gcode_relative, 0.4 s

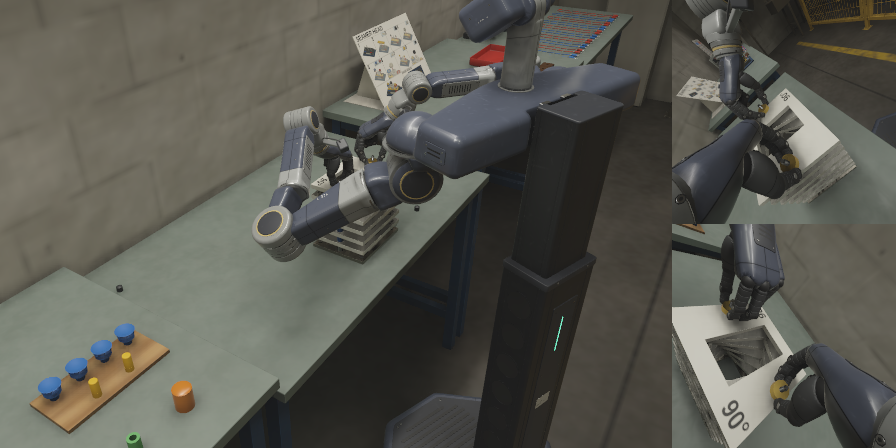R 493 -18 216, 0 0 -100, 66 75 0, 19, tips 10 27 124, 24 60 125, 8 61 125, -10 40 58, -21 40 53. L 436 137 216, 0 0 -100, -24 97 -1, 18, tips 24 -29 124, 24 -64 126, 6 -61 125, -10 -40 59, -21 -40 54. Base. Camera -682 947 983, 68 -49 -54, -59 -81 -1

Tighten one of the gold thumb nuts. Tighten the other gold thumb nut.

T1 G91 G1 X-0.1 Y-0.3 Z-0.3 A0.0 B-0.1 C-18.1 S4.1
T1 M100 (thumb) 1.5 0.1 -0.1
T1 M100 (ring) -0.3 0.8 -0.9
T1 M100 (little) -0.3 0.9 -1.0
T2 G91 G1 X-0.4 Y0.2 Z0.0 A0.0 B-0.1 C-18.2 S2.6
T2 M100 (thumb) -3.1 0.2 -0.4
T2 M100 (index) -0.4 0.1 -1.0
T2 M100 (middle) -0.3 -1.0 -0.2
T2 M100 (ring) 0.2 -0.5 -1.0
T2 M100 (little) -0.4 -1.0 -2.3
